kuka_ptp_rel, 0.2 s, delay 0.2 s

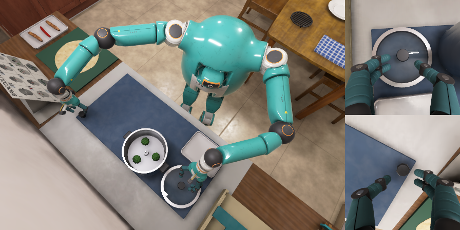R joints 73 83 -71 54 -78 80 -112, 486 -614 88, 1 -1 -100, 16 -99 1, 49, tips 0 -34 146, 12 33 147, -12 33 146. L joints 89 40 -72 79 -110 61 -57, 636 45 93, 41 -23 -88, -47 -88 1, 51, tips 0 34 145, 12 -33 147, -12 -33 147. Torso joints 466. Base. Camera 731 -32 1028, -39 -10 -92, -33 94 4

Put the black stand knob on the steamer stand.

R: PTP_REL {A1 -0.78, A2 -1.41, A3 -0.25, A4 -1.67, A5 0.41, A6 -0.83, A7 8.66}
R: GRIP(49.9)
L: GRIP(50.7)
